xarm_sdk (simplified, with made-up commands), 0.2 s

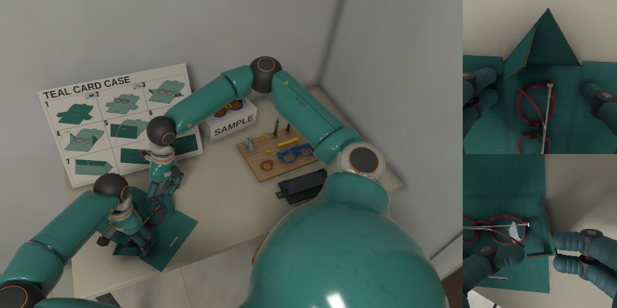R 502 -5 48, -2 16 -99, 10 -98 -16, 23, tips 0 -22 129, 12 18 129, -12 19 129. L 486 135 17, -1 0 -100, 99 10 -1, 82, tips 0 50 146, 12 -49 147, -12 -49 147. Base. Camera 53 318 852, 37 -54 -76, -80 -60 3
right.set_servo_cartesian([501.8, -4.9, 47.6, -170.7, 0.3, 6.0])
right.set_gripper_position(156)
right.move_thumb(0.0, -21.8, 129.3)
right.move_index(11.5, 18.0, 129.1)
right.move_middle(-11.5, 18.8, 129.1)
left.set_servo_cartesian([486.2, 135.0, 17.4, -179.4, -0.2, 96.0])
left.set_gripper_position(556)
left.move_thumb(0.0, 50.2, 145.5)
left.move_index(11.5, -49.3, 146.8)
left.move_middle(-11.5, -49.3, 146.7)
base.move(0.0, 0.0, 0.0)

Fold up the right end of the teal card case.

right.set_servo_cartesian([501.1, 10.4, 52.6, -166.1, 0.2, 6.1])
right.set_gripper_position(152)
right.move_thumb(0.0, -21.9, 129.2)
right.move_index(11.5, 16.1, 128.5)
right.move_middle(-11.5, 19.8, 130.1)
left.set_servo_cartesian([485.2, 136.1, 5.2, -179.0, -0.5, 96.0])
left.set_gripper_position(582)
left.move_thumb(0.0, 53.1, 145.7)
left.move_index(11.5, -51.2, 146.8)
left.move_middle(-11.5, -50.3, 147.2)
